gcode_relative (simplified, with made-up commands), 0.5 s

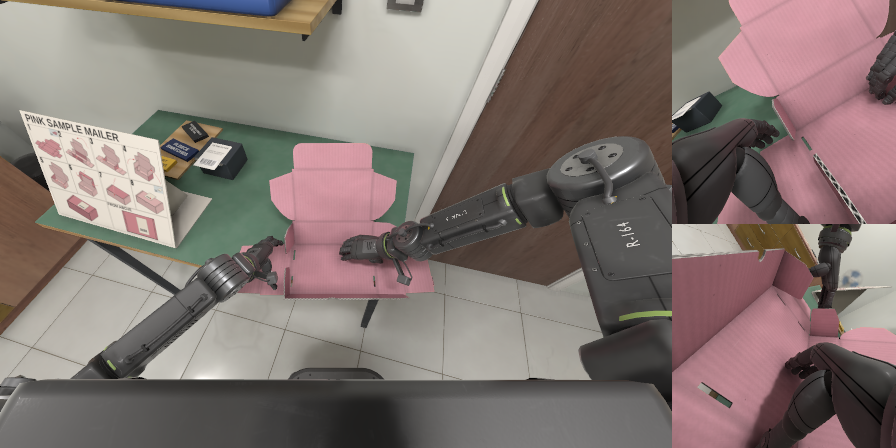R 436 -68 790, 22 0 -97, 14 99 3, 81, tips 10 -14 102, 16 89 104, 3 89 104, -11 90 102, -24 89 85. L 410 155 813, 4 -26 -97, -100 -1 -3, 81, tips 15 21 98, 18 -100 98, 3 -100 99, -11 -100 96, -24 -96 79. Base. Head 0 56. Camera 119 0 1438, 56 0 -83, 0 -100 0

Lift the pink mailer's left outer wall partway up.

T1 G91 G1 X0.0 Y0.0 Z0.0 A0.0 B0.0 C0.0 S75.1
T2 G91 G1 X-43.6 Y30.0 Z-9.5 A2.1 B-12.3 C-14.8 S80.6
T2 M100 (index) -1.2 0.4 0.0
